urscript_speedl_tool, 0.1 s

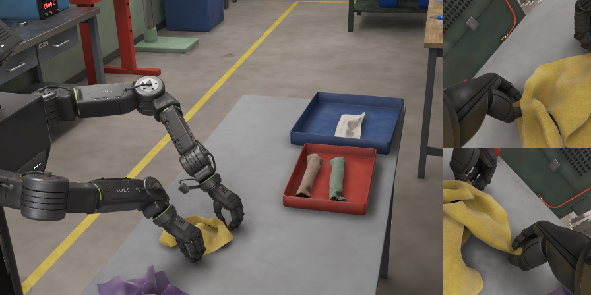R -127 925 1325, 3 100 -1, 95 -3 -31, 13, tips 13 29 104, 18 55 105, 3 55 105, -11 53 102, -23 55 92. L -31 925 1455, 1 100 -1, -87 2 50, 10, tips 13 -31 103, 17 -53 105, 3 -53 105, -11 -51 102, -24 -53 92. Base. Camera 1757, -2 43 90, 100 5 0

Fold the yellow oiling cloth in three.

speedl(in_tool([0.000, -0.007, -0.002, 0.00, 0.00, 0.00]), a=5) # right
rq_move(255) # right
set_thumb([0.003, 0.050, -0.021]) # right
set_index([0.000, -0.027, -0.007]) # right
set_middle([0.000, -0.016, -0.005]) # right
set_ring([0.000, 0.000, 0.000]) # right
set_little([0.000, 0.000, 0.000]) # right
speedl(in_tool([0.000, 0.000, 0.000, 0.00, 0.00, 0.00]), a=5) # left
rq_move(255) # left
set_thumb([0.005, -0.049, -0.015]) # left
set_index([0.000, 0.023, -0.006]) # left
set_middle([0.000, 0.014, -0.002]) # left
set_ring([0.000, 0.000, 0.000]) # left
set_little([0.000, 0.000, 0.000]) # left
set_base([0.000, 0.000, 0.00])
